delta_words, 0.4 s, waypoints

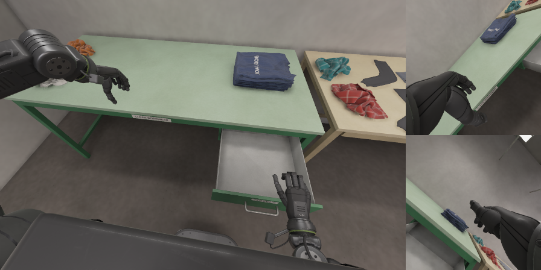R 256 514 172, 10 65 75, 8 -76 65, 0, tips 54 80 67, 19 67 88, 4 71 94, -11 66 89, -27 76 91. L -266 343 407, 0 100 1, -29 1 -96, 51, tips 12 -8 105, 18 -71 105, 3 -71 105, -11 -71 102, -23 -73 92. Base. Head 9 54. Camera 1435, 0 81 58, 100 0 0

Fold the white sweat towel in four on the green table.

R right 26 up 66 away 117 tipnear 26 ccw 8 tipleft 1i500500500m500500500r500499500l499501499 L right 0 close 1t500500500i500499500m500500501r500500500l499500500 B500500500
